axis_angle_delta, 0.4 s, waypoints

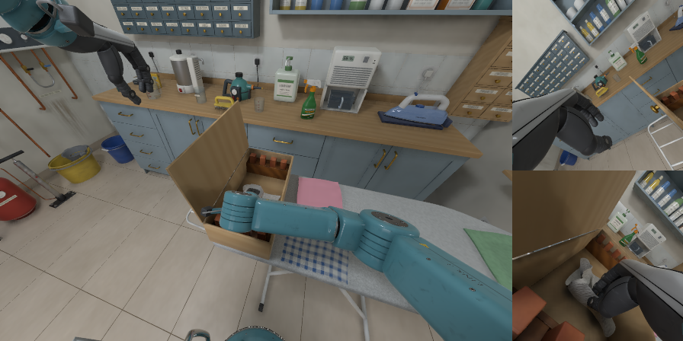R 456 50 931, 12 -2 -99, 97 -20 12, 0, tips 17 41 123, 21 56 125, 4 56 124. L 501 296 1268, 21 0 -98, -98 0 -21, 30, tips 15 -24 124, 21 -69 126, 4 -69 126. Base. Head 6 43. Camera 141 8 1396, 73 7 -68, 10 -99 0

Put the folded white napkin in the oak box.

right position: -1.3 0.2 -1.5; rotation: 0.18 0.98 -0.01 5.1; thumb: 0.1 1.8 -0.8; index: -0.1 -1.6 -0.7; middle: 0.0 -0.6 -0.3
left position: 0.0 0.0 0.0; gripper: 3.0; thumb: 0.0 0.0 0.0; index: 0.0 0.1 0.0; middle: 0.0 0.0 0.0
